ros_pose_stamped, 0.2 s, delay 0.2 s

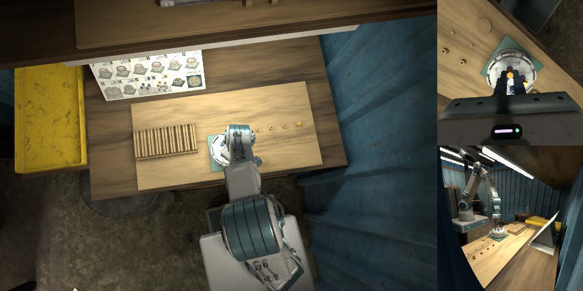R 439 24 119, -2 0 -100, -61 80 1, 12. Base. Camera 284 122 1128, 18 -5 -98, -23 -97 0
pose: {position: {x: 0.4387, y: 0.0235, z: 0.1189}, orientation: {x: 0.319, y: -0.948, z: -0.001, w: 0.009}}
gripper: {position: 0.0122}
base: {forward: 0.0000, left: 0.0000, turn_left: 0.000}

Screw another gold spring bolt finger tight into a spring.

pose: {position: {x: 0.4382, y: 0.0227, z: 0.1178}, orientation: {x: 0.072, y: -0.997, z: 0.002, w: 0.012}}
gripper: {position: 0.0092}
